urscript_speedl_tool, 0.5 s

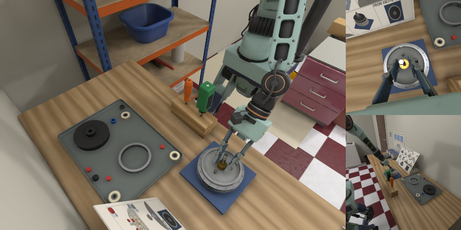R 172 598 312, -37 85 -36, -70 0 71, 32. Base. Camera 697, 2 77 64, 100 -2 0

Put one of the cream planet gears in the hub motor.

speedl(in_tool([0.061, 0.002, -0.095, 0.00, 0.00, 0.00]), a=5)
rq_move(195)
set_base([0.000, 0.000, 0.000])
